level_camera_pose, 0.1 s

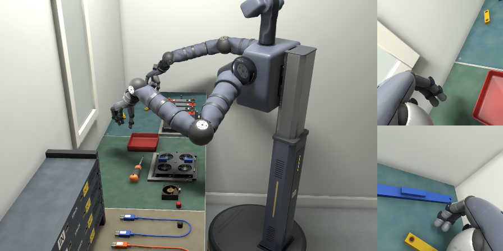R -201 805 2083, 0 100 -1, -85 1 53, 43, tips 15 18 124, 24 75 125, 7 76 125, -10 40 66, -22 39 60. L -264 725 1471, 0 100 0, 78 0 -63, 42, tips 15 -19 124, 24 -75 126, 6 -75 125, -10 -41 66, -21 -39 59. Base. Camera 874, 0 45 90, 100 0 0
R450701771500600499415501553043t500500500i500500500m500500500r500500500l500500500 L434681618500600500578500437042t500500500i500500500m500500500r500500500l500500500 B500500500

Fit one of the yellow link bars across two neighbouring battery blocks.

R449708771499600500415499553043t500499500i499500500 Lm501500500
